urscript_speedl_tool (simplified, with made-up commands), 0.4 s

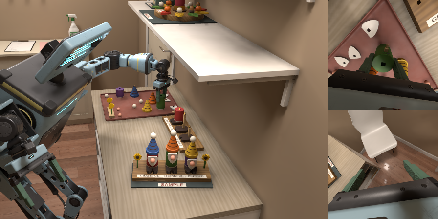R -312 653 689, 50 82 -28, -48 0 -88, 110. L 20 847 1711, -1 100 0, -59 -1 -80, 51. Base. Camera 920, 2 48 88, 100 -5 0

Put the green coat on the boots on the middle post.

right: speedl(in_tool([0.000, 0.000, 0.000, 0.00, 0.00, 0.00]), a=5)
right: rq_move(0)
left: speedl(in_tool([0.004, 0.003, -0.012, 0.00, 0.01, 0.02]), a=5)
left: rq_move(158)
set_base([0.000, 0.000, 0.000])
